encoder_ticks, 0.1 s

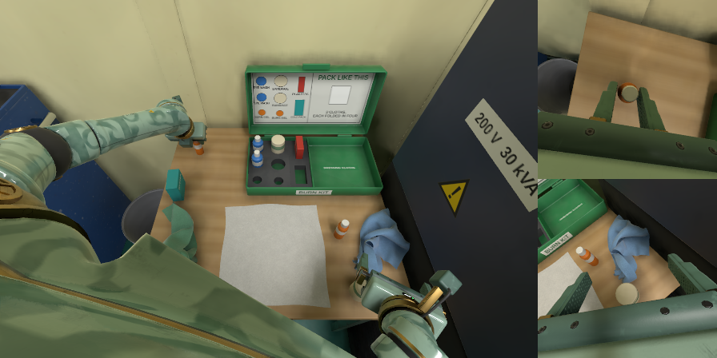R joints -15 13 -38 135 -5 -88 64, 336 -121 158, 74 -1 -67, -1 -100 0, 110. L joints 34 57 -49 71 59 -55 62, 504 536 62, 41 23 -88, 48 -88 -1, 30. Torso joints 415. Base. Head 29 54. Camera 105 35 662, 51 28 -81, 48 -88 0
1880,2201,1614,3582,1986,1045,2781,110,2430,2701,1489,2856,2719,1420,2756,30,415,0,0,2048,2374,2666

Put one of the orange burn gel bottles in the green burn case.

1880,2201,1614,3582,1986,1045,2781,110,2430,2702,1490,2856,2720,1419,2755,23,415,0,0,2048,2373,2667
